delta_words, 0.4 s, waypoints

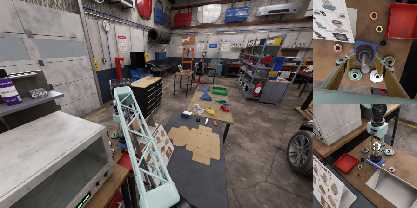R -372 835 1033, 0 100 -1, -39 -1 -92, 77. Camera 989, 0 43 90, 100 0 0

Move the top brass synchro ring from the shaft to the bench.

R right 1 down 28 tipaway 1
